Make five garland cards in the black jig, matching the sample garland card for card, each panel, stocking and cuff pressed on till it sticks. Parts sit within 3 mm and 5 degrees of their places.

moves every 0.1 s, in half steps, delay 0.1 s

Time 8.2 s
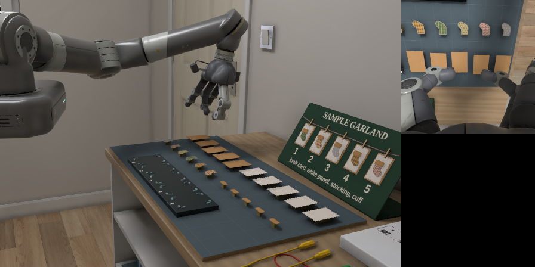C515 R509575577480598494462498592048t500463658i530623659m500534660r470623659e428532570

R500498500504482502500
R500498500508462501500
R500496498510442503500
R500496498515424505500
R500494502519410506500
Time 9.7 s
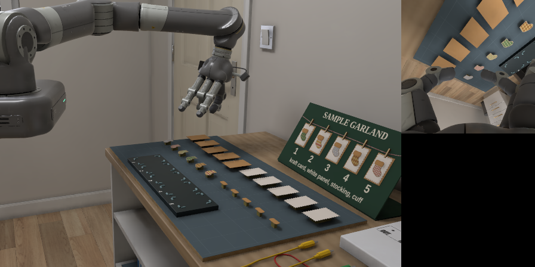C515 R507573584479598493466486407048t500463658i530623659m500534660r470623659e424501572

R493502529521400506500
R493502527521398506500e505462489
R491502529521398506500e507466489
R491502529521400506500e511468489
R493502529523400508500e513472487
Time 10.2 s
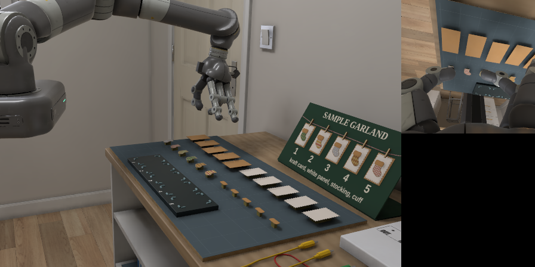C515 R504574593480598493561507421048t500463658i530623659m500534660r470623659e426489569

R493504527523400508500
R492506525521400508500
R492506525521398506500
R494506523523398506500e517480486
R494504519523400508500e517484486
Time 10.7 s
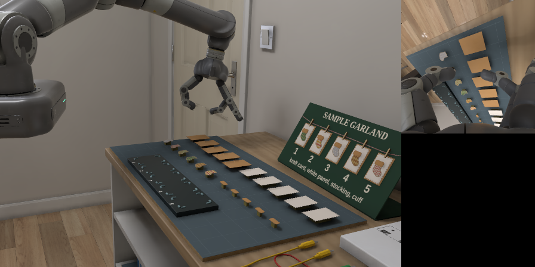C515 R502576601479598493596522520048t500463658i530623659m500534660r470623659e431481564

R496504517521400508500e521486484
R495506515521400508500e523486484
R497506510523398508500e521486484
R499512506523398508500
R500518502521400508500
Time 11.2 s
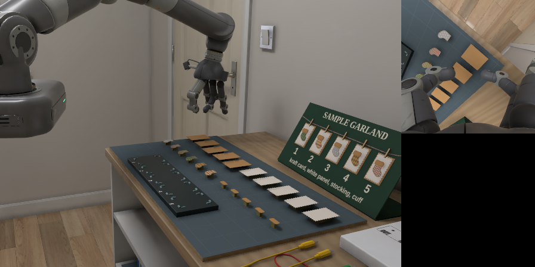C515 R501578604479597493532514594048t500463658i530623659m500534660r470623659e438477559

R502520500519408506500
R500522500519420506500
R498518500515438505500e511500493
R500516500510456503500
R500526500504478502500
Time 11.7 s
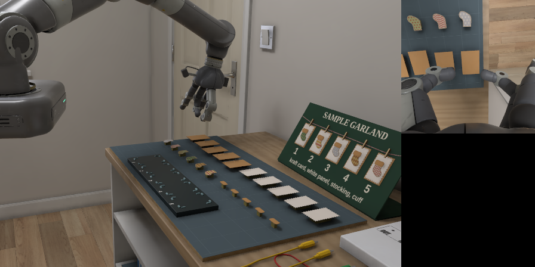C515 R501583604479597493466500594048t500463658i530623659m500534660r470623659e442476556

R500534498500494500500
R500530500
R500516500
R500506498
hold
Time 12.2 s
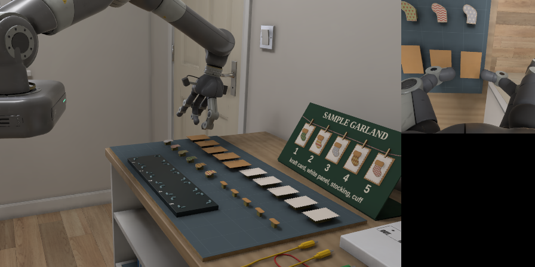C515 R501590604479597492460499592048t500463658i530623659m500534660r470623659e444480557

R500500500
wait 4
R498500502
hold
hold
hold
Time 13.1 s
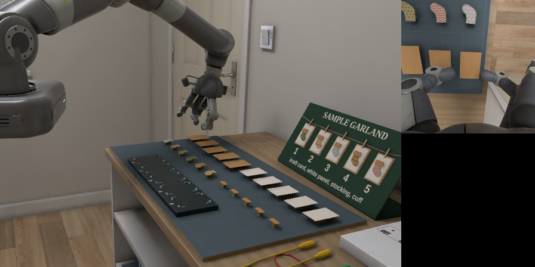C515 R501590605479597492460499592048t500463658i530623659m500534660r470623659e444480557

R500508500
R500516502
R499528506502502500500
R499536508
R498532504
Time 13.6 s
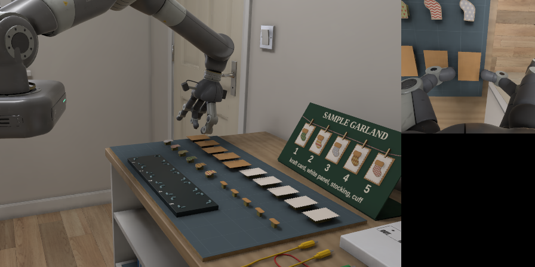C515 R501595606479597493461498592048t500463658i530623659m500534660r470623659e445482558

R498522500
R500512500500500500500
R500508500
hold
hold
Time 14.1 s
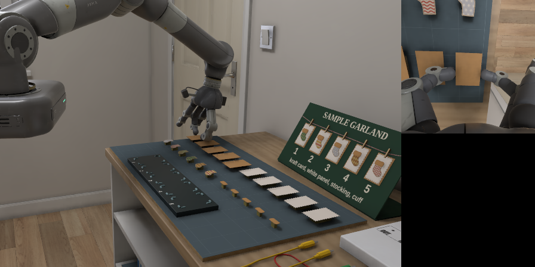C515 R501600606479597493461498592048t500463658i530623659m500534660r470623659e446486558

hold
Rt500504500i500502498m500495501r500502498
hold
Rm500495500
Rm500499500
Rt500503499i500501499m500496498r500501499
Ri500498501r500498501
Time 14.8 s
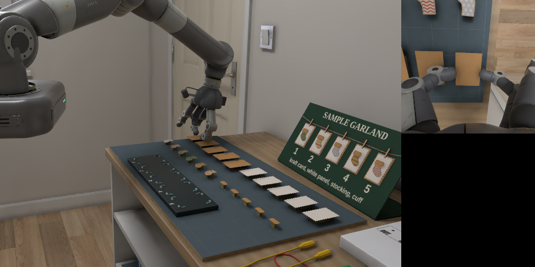C515 R501600606479597493461498592042t500466658i530622660m500531661r470622660e446486558

Rt500504499i500497502r500497502
Ri500498502r500498502
hold
hold
R500486500t500503499i500502498m500496499r500502499
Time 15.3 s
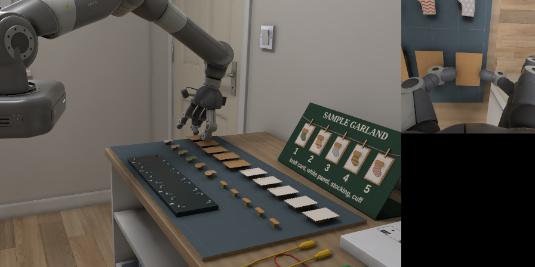C515 R501600606479597493461498592042t500467658i530616664m500532660r470616664e446486558

R498474496r500501499
R488468479t500502499i500502498m500497499r500501499e480460496
R478468460r500500499e471444493
R464478439i500506495e466428483
R456492420502500500500r500499501e468424477
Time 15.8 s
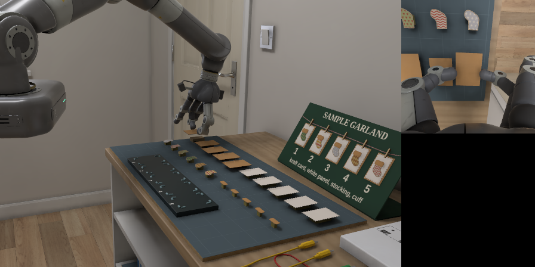C515 R497593600479598493461498592042t500467658i530613666m500532661r470616664e442478557

R452500414
R450498414500498500500r500500501
R452498414i500505496
R452498414r500503498
R452500414500500500500i500505496r500503497e477452470
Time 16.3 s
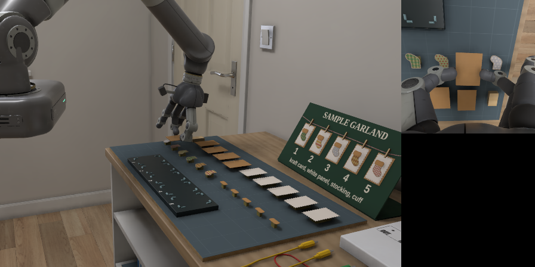C515 R482593574480598495460496592042t500467658i530617664m500532661r470617664e433455547

R452500414e477454470
R452498414500498498500e483456466
R454498416r500499501e486460463
R454504420e491468467
R459510428500500500500e497478472
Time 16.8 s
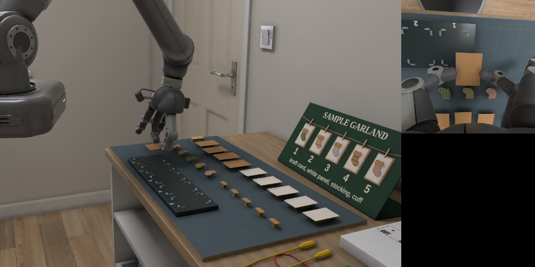C515 R469593550481598496460496591042t500467658i530620661m500532661r470619662e429443537

R475518454e505494489
R490524481
R498518496
hold
hold
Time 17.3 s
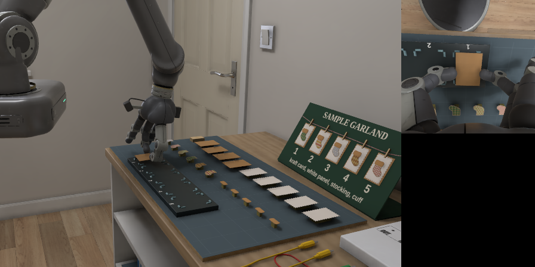C515 R465597544481598496459496591042t500467658i530620661m500532661r470618663e431443536

R504500500
R506504499
R504506500
R502506500
R500508500
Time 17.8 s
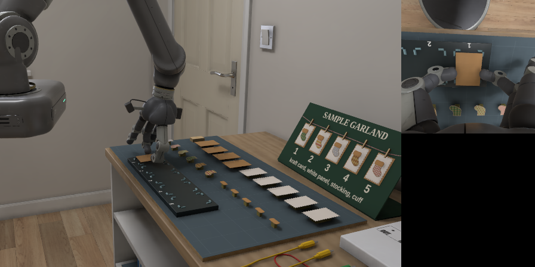C515 R466598544481598496460496591042t500467658i530620661m500532661r470618663e432444537

R500508500
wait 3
Rt500501500m500499500
Rt500501500m500499500
Rt500498500m500502500
Rt500497500m500503500
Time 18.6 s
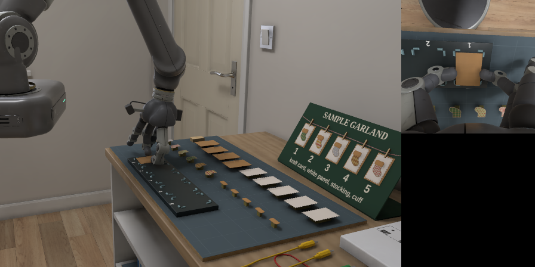C515 R466599544481598496459496591042t500467658i530620661m500532661r470618663e432445537

Rt500496500
Rr500501499
hold
hold
R500488498
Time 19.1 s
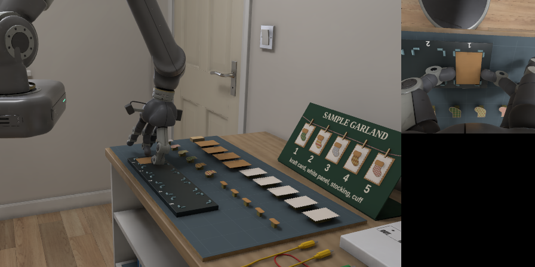C515 R466599544481598496459496591048t500463658i530620661m500535661r470618662e432445537

R502474502t500499500
R520470522i500503498r500503498
R540474542t500501500i500504497m500499499r500504496
R556486559498500502500t500501500i500504496r500504496
R563496570r500503497e516542539
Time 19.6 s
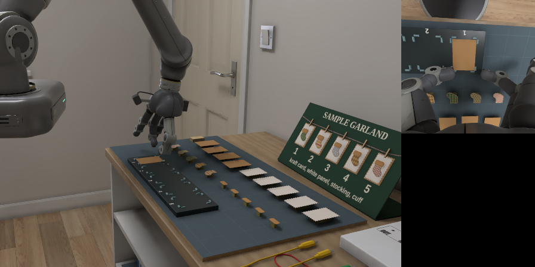C515 R472593550481598496459496591048t500463658i530623659m500535660r470621660e430443536

R565500572498500502500i500502498r500503498
R565500572
R567500570498500500500i500503497
R567500570i500505496
R565500572500500500500
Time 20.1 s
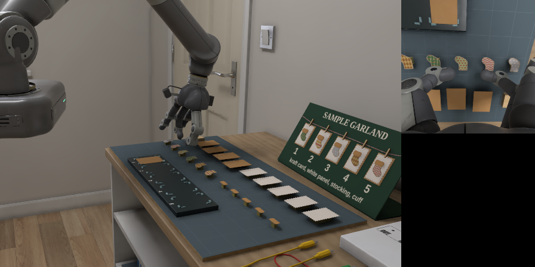C515 R493592572479598493459498591047t500464658i530621661m500534660r470625657e439460547

R565500570e531562525
R563506566500500500500
R554512561i500502498
R534520537
R513526513
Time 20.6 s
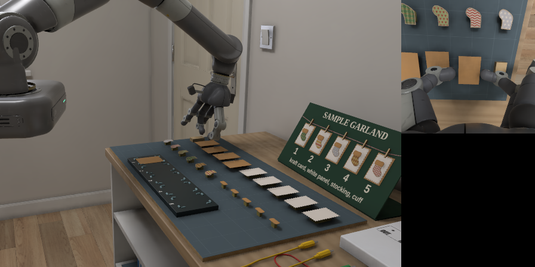C515 R507594588479597492459499591047t500464658i530623658m500534660r470625657e447475553

R502516504
R500504500
Ri500503497
hold
R500500500
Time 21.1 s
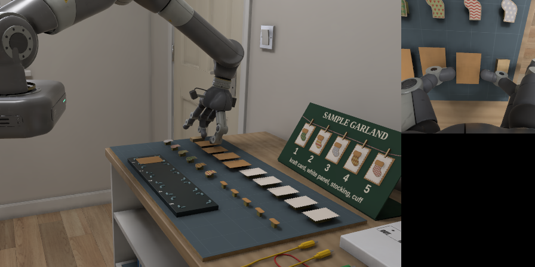C515 R508597589479597493459498591047t500464658i530623659m500534660r470625657e449479553

R500506500
R502510498
R502510498
R500508498
hold
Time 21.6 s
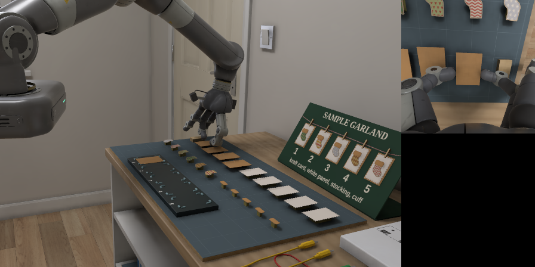C515 R508599589479597493459498591047t500464658i530622659m500534660r470625657e449480553

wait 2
Rt500504500i500502498m500495500
hold
Rm500495500
Rm500499500
Rt500503499i500501499m500497499r500498502
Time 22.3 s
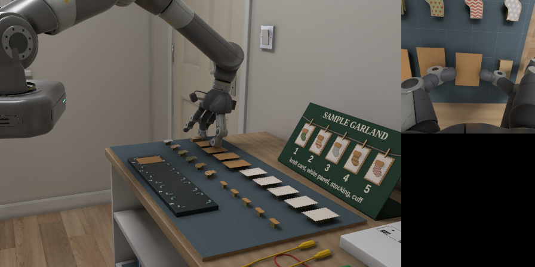C515 R508599589479598493459498591042t500466658i530621660m500531660r470625657e449480553

Ri500499501r500496504
Rt500504499i500498502r500494505
Ri500498502r500495504
Ri500498502r500496503
Rt500503499r500495503
Rr500495504
R500494500r500495504
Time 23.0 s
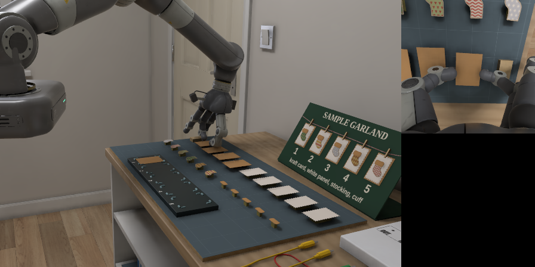C515 R508599589479598493459498591042t500466658i530617663m500532660r470615665e449480553

R500482500r500498502
R495470488t500502499i500501499r500500499
R485466469m500497499r500502498
R471474447e475446486
R459488428500500500500i500499500r500503498e470440483
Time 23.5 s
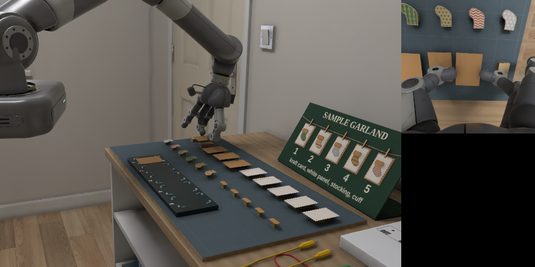C515 R505593582479598493459498591042t500466658i530618663m500532661r470614665e445470551

R454498418e474440476
R454498414500500500500r500502499e479442472
R454498414502500500500e481446470
R452498414i500501500r500501499
R452498414
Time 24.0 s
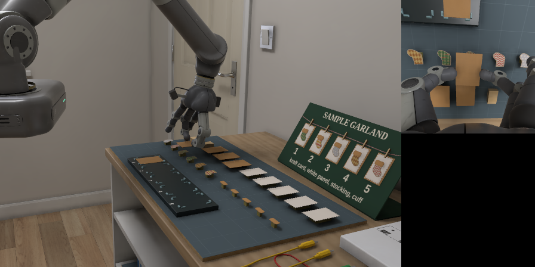C515 R493593561480598495459497591042t500466658i530617663m500532661r470617664e440457544

R454498414500500500500
R454500414r500501499
R454500414500500500500i500501499e487466467
R456502418
R456506424500500500500
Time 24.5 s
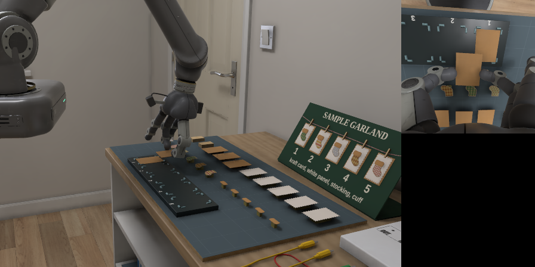C515 R480592537481598496459496591042t500466658i530618663m500532661r470617663e437445533

R466514441i500499500
R483524469
R495522490
hold
hold
